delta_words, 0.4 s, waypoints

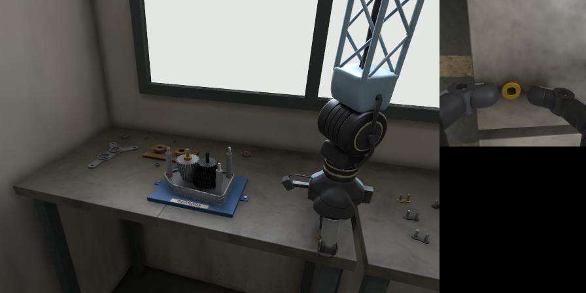R 233 456 499, 3 99 11, 29 -12 95, 30, tips 0 -27 158, 30 122 159, 0 26 160, -30 123 159. Camera 463, 0 43 90, 100 -1 0

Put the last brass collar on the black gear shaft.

R left 1 close 12t500505500i500502498m500492499r500502498
